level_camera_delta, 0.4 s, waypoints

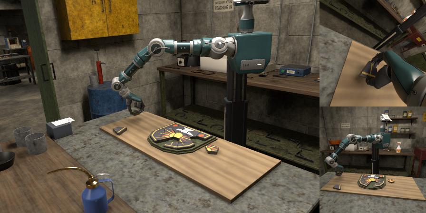R -185 558 1573, -1 100 -1, 93 1 38, 44, tips 15 16 124, 23 77 125, 7 73 125, -10 41 57, -22 41 52. Base. Camera 636, -2 32 95, 100 6 0

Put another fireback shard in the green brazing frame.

R545489400501495500485t504538488i498480495m499481493r500501499l500501499 B500500500
